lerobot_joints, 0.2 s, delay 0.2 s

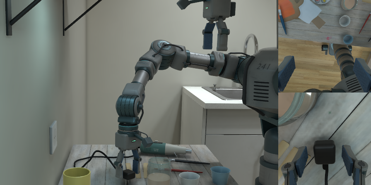R joints 108 4 -127 78 -66 58 -62, 532 11 39, 0 2 -100, 82 57 1, 60. L joints 154 46 -104 111 138 -103 66, 330 195 444, 0 0 -100, 0 -100 0, 96. Torso joints 287. Camera 678 1127 475, -15 -98 -15, -99 15 2
{"right_j1.pos": 108.0, "right_j2.pos": 3.9, "right_j3.pos": -126.6, "right_j4.pos": 77.7, "right_j5.pos": -66.2, "right_j6.pos": 58.0, "right_j7.pos": -61.6, "right_grip.pos": 63, "left_j1.pos": 153.8, "left_j2.pos": 46.3, "left_j3.pos": -103.9, "left_j4.pos": 111.0, "left_j5.pos": 137.6, "left_j6.pos": -103.2, "left_j7.pos": 65.5, "left_grip.pos": 100, "t1.pos": 286.8}

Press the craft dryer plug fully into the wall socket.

{"right_j1.pos": 107.9, "right_j2.pos": 4.0, "right_j3.pos": -126.5, "right_j4.pos": 77.8, "right_j5.pos": -66.2, "right_j6.pos": 57.9, "right_j7.pos": -61.7, "right_grip.pos": 0, "left_j1.pos": 153.8, "left_j2.pos": 46.3, "left_j3.pos": -103.9, "left_j4.pos": 111.0, "left_j5.pos": 137.6, "left_j6.pos": -103.2, "left_j7.pos": 65.5, "left_grip.pos": 100, "t1.pos": 286.8}
